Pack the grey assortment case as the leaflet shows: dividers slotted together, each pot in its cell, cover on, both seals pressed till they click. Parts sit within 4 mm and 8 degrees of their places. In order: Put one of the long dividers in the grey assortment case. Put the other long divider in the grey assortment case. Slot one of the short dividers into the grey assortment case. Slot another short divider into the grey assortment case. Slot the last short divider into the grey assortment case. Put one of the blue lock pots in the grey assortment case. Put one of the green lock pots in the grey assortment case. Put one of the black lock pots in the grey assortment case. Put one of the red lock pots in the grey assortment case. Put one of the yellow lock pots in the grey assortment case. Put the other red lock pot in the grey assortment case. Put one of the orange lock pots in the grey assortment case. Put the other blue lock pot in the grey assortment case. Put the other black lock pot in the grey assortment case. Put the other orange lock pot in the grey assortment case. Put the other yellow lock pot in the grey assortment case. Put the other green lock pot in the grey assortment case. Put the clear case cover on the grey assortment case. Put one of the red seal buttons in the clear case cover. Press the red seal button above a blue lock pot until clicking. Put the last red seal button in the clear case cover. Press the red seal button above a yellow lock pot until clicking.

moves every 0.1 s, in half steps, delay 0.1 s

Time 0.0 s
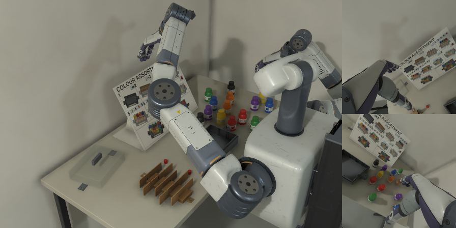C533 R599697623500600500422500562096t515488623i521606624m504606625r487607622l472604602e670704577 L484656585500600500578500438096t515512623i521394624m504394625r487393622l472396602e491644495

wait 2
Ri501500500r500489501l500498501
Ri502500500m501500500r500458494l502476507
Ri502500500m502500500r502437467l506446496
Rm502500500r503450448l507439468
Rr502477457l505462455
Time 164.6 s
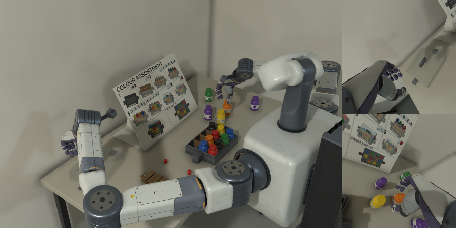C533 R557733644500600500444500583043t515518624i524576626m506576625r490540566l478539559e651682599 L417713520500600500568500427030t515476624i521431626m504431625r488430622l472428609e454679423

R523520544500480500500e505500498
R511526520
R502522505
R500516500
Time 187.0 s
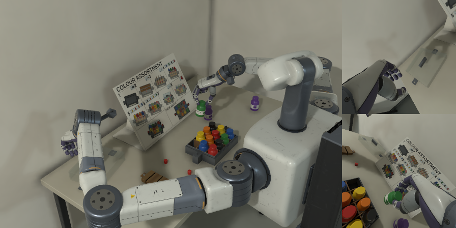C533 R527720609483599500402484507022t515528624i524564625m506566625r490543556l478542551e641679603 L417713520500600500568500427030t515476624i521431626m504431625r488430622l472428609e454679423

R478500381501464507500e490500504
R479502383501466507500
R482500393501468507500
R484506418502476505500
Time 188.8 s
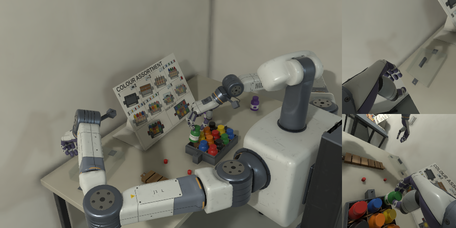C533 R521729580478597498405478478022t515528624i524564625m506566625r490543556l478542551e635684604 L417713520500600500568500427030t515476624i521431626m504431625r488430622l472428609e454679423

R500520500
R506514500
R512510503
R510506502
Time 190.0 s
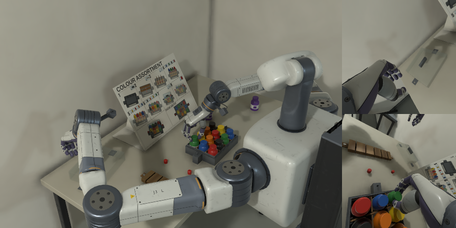C533 R518741579500600502403500477022t515528624i524564625m507565625r490543556l478542551e621684606 L417713520500600500568500427030t515476624i521431626m504431625r488430622l472428609e454679423

R502512501
R500506500
hold
hold
hold
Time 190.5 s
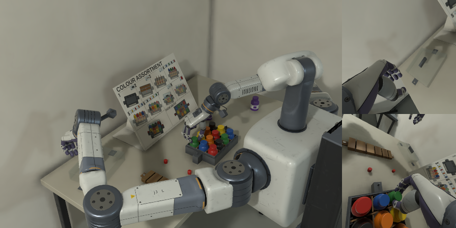C533 R518743579500600502403500477022t515528624i524564625m507565625r490543556l478542551e621685606 L417713520500600500568500427030t515476624i521431626m504431625r488430622l472428609e454679423

Lt500501500i500498500m500501500
Lt500508502i499489502m500508496r500505498l500502500
Lt500521502i497476502m501519479r501521485l503514495
Lt500530500i495472499m502524460r502527467l507531479
Lt500527497i495476496m501516459r502523454l506530461
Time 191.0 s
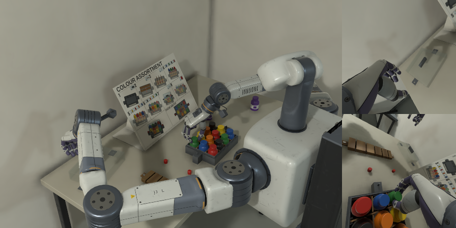C533 R518743579500600502403500477022t515528624i524564625m507565625r490543556l478542551e621685606 L417713520500600500568500427046t515490626i519412628m505446611r488445612l474438606e454679423

Lm501506476r501507464l503516458
Lt500507498m501502491r501501479
Lm500500495l500499490
Lr500500498l500499497
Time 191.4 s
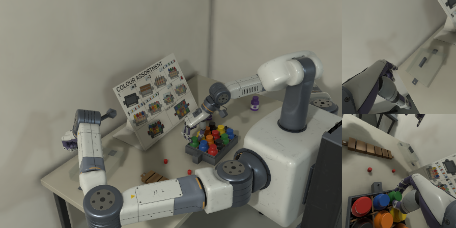C533 R518743579500600502403500477022t515528624i524564625m507565625r490543556l478542551e621685606 L417713520500600500568500427070t515512623i515396624m506457577r490460568l478461561e454679423

Lr500500499
Rt501512497m499493498 Lt500498501i500502501l500500499
Rt501506499i499497499m500497499 L500504504500504500500t500489501i500512501r500500499
R500502500t500499500i500501500m500501500 L500506511500510500500t500488501
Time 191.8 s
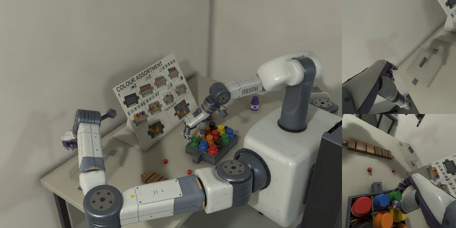C533 R518743579500600502403500477022t515527624i524564625m506565625r490543556l478542551e621685606 L417713520500600500568500426066t515510624i515401626m506457574r490460567l478461560e454679423

R499496502t500497500i500503500m500503500 L503514525500524500500t500487501i500510500
R500488500t500496500i500505500m500505500 L503522540500538500500
R500478500t500491500i500510500m500510500r500499502l500499501 L505532552500550500500
R500470500t500493500m500507500r500498506l501498505 L504536558500556500500t500502499i500501500
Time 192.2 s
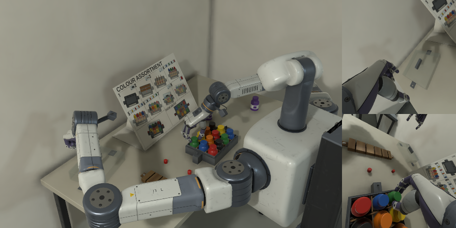C533 R518741579500600502403500477033t515522625i524570625m507571625r490542556l478542551e621684606 L417716527500600500550500413048t515496625i515410626m506457574r490460566l478461560e453681427

R499452502i500505500r500499505l500498504 L505538561502560501500t501493501i501514500m500500498r500500498l501500499e491516559
R499428502t500499500r500499503l501498504 L505538561502560501500t500501500i500501500m501500500r499500500l501500500e492518566
R501404503r500500502l501499504 L505536561502560501500t501486499i501513499m500500499r500500499l500500499e494516573
R503392503r500500502l501500504e504454500 L507538561500562500500t499502499i499492500m500500501r500500501l500500501
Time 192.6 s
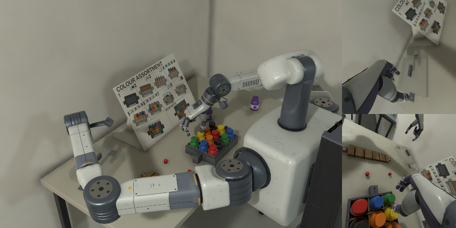C533 R518731579500600502403500477042t515518625i524575625m506575625r490541561l478539556e621681606 L418723537500600500518500402043t515494626i515417626m506457574r490460566l479461559e451684436

R511402520498508499500r500500502e516452498 L504536562500562500500
R520424541498520499500r500500502l500500502e529462497 L506536563500562500500
R532458563498530499500r500500502 L507540557502556501500
R538480581500536500500r500500502 L505540550501550503500
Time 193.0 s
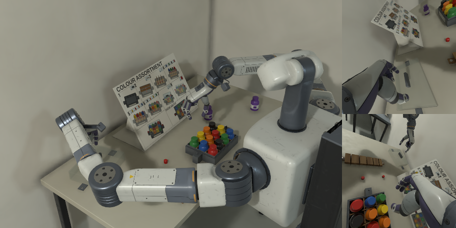C533 R521714584500600502401500485042t515518625i524575625m506575625r490541564l479539559e624673606 L419729548501600500478500402046t515495625i515411626m506457574r490460566l479461560e452687454

R543494589500540500500 L502540531499534502500
R545498590500542500500r500499501 L502534516
R546500588500540500500 L498526504
R544500587500540500500 L498514499
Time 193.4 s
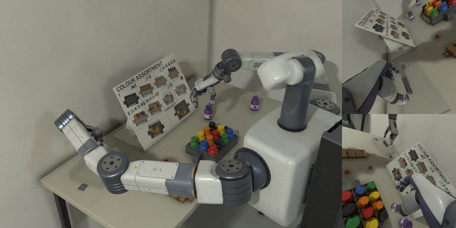C533 R530713603500600501401500514042t515518625i524575625m506575625r490540566l479539560e636673604 L420737554500600500459500409047t515496625i515411626m506457574r490460566l479461560e455690469

R543500589500540500500e536498491 L498506499
R544500592500542500500e539496490
R545500590500540500500e534496490
R547502591500540500500
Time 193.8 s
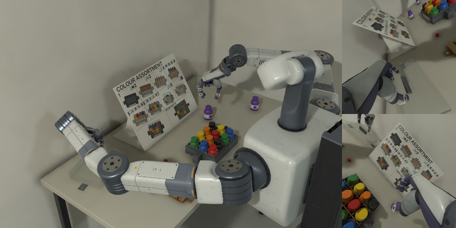C533 R537713618500600501407500537042t515518625i524575625m506575625r490540566l479539560e641673603 L420738554500600500460500408047t515496625i515411626m506457574r490460566l479461560e455690469

R547500591500540500500 L500500500
R543500589500540500500
R543500585500538500500
R539500579500536500500
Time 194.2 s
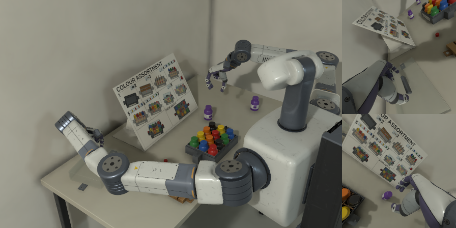C533 R546713635500600500420500560042t515518625i524575625m506575625r490540566l479539560e646673601 L420738554500600500460500408047t515496625i515411626m506457574r490460566l479461560e455691469

R531500561500528500500
R520500541500520500500
R511500522
hold
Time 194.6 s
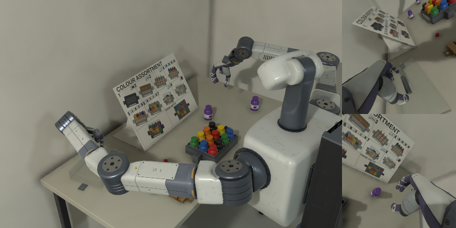C533 R551713646500600499431500573042t515518625i524575625m506575625r490540566l479539560e647674601 L420738554500600500460500408047t515496625i515411626m506457574r490460566l479461560e455691469

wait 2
R500500500
hold
L501504498t500497500i500503500
L502510496
L500524496
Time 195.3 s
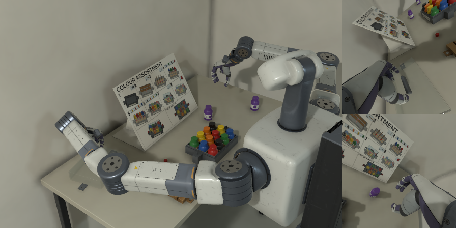C533 R552713647500600500432500573042t515518625i524575625m506575625r490540566l479539560e646674601 L420738554500600500460500408045t515494625i515412626m506457574r490460566l479461560e455691468

L500534496t500497500i500503500
L499536497
L500528500i500503500
L500516500t500497500i500503500
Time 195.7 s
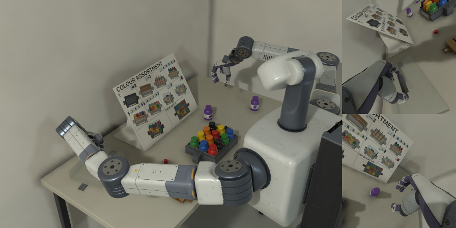C533 R552713647500600500432500573042t515518625i524575625m506575625r490540566l479539560e646674601 L420744553500600500460500408041t515491625i515415626m506457574r490460566l479461560e455694468

hold
Li500499500
Lt500497500
Lt501500500i501501500
Lt501493499i501509499m500500498r500500498l500500498
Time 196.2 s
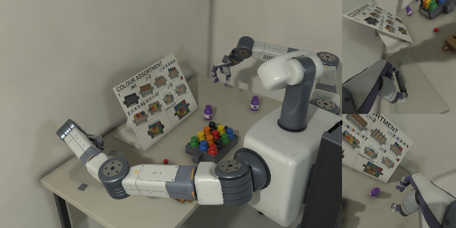C533 R552713647500600500432500573042t515518625i524575625m506575625r490540566l479539560e646674601 L420746553500600500460500408038t515489625i515415626m506457574r490460566l479461560e456694468

Lt501487499i501516499m500500497r500500497l501500497
Lt501484498i501517498m500500497r500500497
Lt501482498i501518498m500500497r500500497l501499497
Lm500500497r500500497
Li502518498m500500497r500500497l500500498
Lm500500497r500500497l500500498
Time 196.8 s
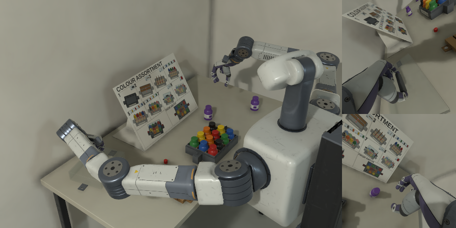C533 R552713647500600500432500573042t515518625i524575625m506575625r490540566l479539560e646674601 L420746553500600500460500408035t515488624i515418625m506457570r490460562l479460556e456695468

hold
Lm500500497r500499497l500499498
hold
Lm500500498l501501500
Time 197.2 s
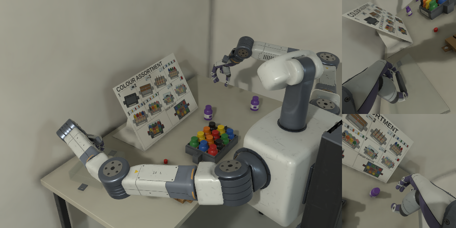C533 R552713647500600500432500573042t515518625i524575625m506575625r490540566l479539560e646674601 L420746553500600500460500408035t515488625i515418625m506456565r490459558l479459553e456695468

hold
hold
Ll501501501
hold
Ll501501501
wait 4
L500488500
L500470500
L499438502502500501500
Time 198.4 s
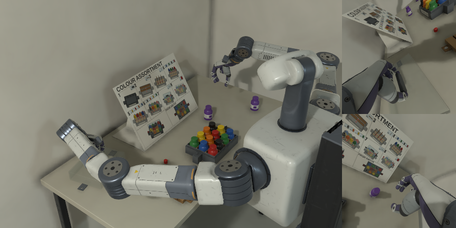C533 R552713647500600500432500573042t515518625i524575625m506575625r490540566l479539560e646674601 L420746553500600500460500408035t515488625i516418626m506457564r490459558l480462554e456694468

L504412502
L517394501
L536396497e488458471
L570426494500504500500e486474455
